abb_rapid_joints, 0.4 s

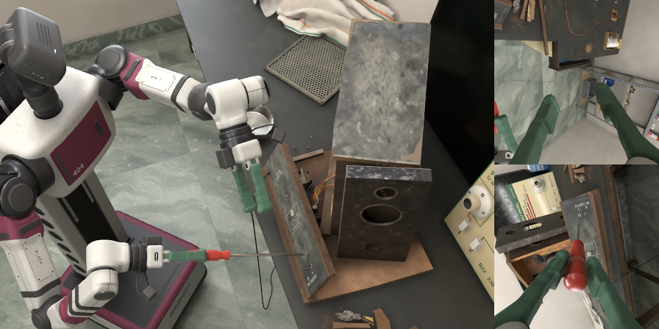R joints 25 31 122 -126 72 -66, 487 -107 201, 71 58 -40, -57 15 -81, 21. L joints 93 14 51 -138 91 96, 617 -40 416, 55 -54 -64, 66 -19 72, 48. Torso joints 648. Camera 933 -523 1349, -33 48 -81, 88 46 -8
T_ROB_R: MoveAbsJ [24.7,31.3,122.1,-125.8,71.9,-65.8], vmax, fine, tool0;
T_ROB_R: g_MoveTo 20.7;
T_ROB_L: MoveAbsJ [92.5,13.8,51.2,-137.8,91.1,96.5], vmax, fine, tool0;
T_ROB_L: g_MoveTo 48.2;
Set_torso [648.5];

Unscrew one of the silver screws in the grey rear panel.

T_ROB_R: MoveAbsJ [25.6,31.1,123.0,-127.0,74.0,-13.1], vmax, fine, tool0;
T_ROB_R: g_MoveTo 0.1;
T_ROB_L: MoveAbsJ [92.4,13.9,51.5,-137.8,91.2,96.5], vmax, fine, tool0;
